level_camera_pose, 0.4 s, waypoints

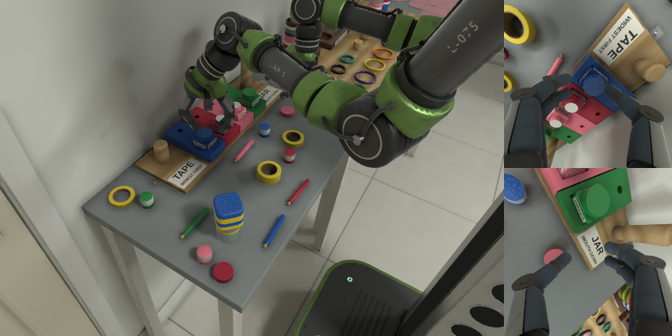R 92 604 896, -41 87 28, -53 -48 70, 47, tips 0 -33 145, 12 31 146, -12 31 147. L -83 583 691, 1 100 0, -100 1 -6, 46, tips 0 32 145, 12 -31 146, -12 -31 146. Base. Camera 689, 2 72 69, 100 -3 0
R523651474459587528447452570047t500500500i500500500m500500500 L479646423501600500400501494046t500500500i500500500m500500500 B500500500

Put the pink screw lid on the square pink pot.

R526655472451586511413451496048 L488644414500600500435500424047t500501500m500499500
